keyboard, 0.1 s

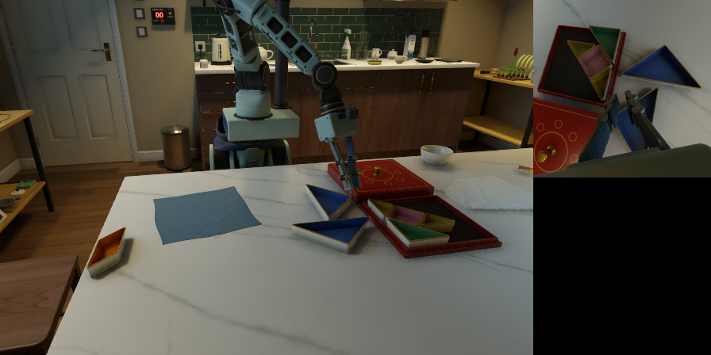R 222 380 849, 26 90 -35, -80 0 -60, 17. Base. Camera 477, 0 40 92, 100 0 0

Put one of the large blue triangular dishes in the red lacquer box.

> a12 r1 w20 k2 q4 l1
